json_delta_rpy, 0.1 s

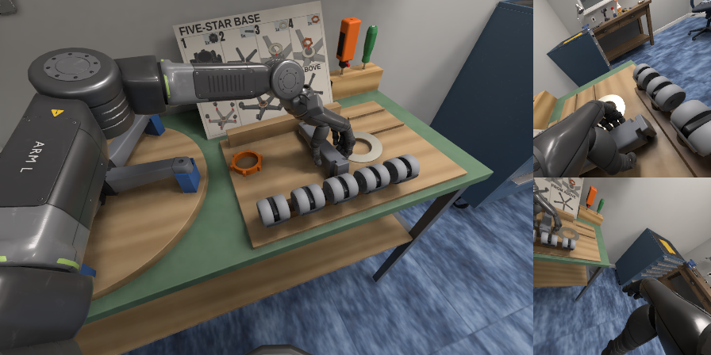R 328 -361 254, 0 0 -100, 100 0 0, 96, tips 15 -12 123, 21 106 124, 4 106 125, -13 107 122, -28 104 102. L 581 57 42, -18 -14 -97, -64 77 1, 52, tips 15 -13 124, 22 -81 125, 4 -80 125, -12 -81 121, -27 -83 109. Base. Head 22 39. Camera 162 31 429, 60 29 -75, 36 -93 -7

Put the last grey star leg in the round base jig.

{}
